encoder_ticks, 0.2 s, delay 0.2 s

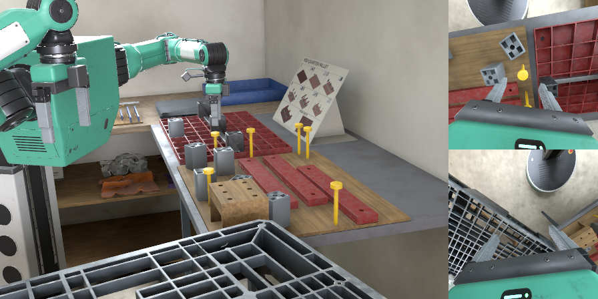R joints 121 85 -84 133 -61 114 -125, 327 -385 337, 0 0 -100, 0 100 0, 110. L joints 93 89 -90 137 92 -93 59, 360 390 161, 0 0 -100, -20 98 0, 70. Torso joints 643. Base. Camera 888 -1210 576, -29 91 -29, 96 29 -4
3427,3010,1095,3557,1357,3350,622,110,3105,3062,1029,3606,3100,995,2725,70,643,0,0,2048

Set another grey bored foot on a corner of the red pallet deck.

3430,3009,1097,3555,1361,3353,623,110,3108,2850,1037,3558,3111,998,2825,70,640,0,0,2048
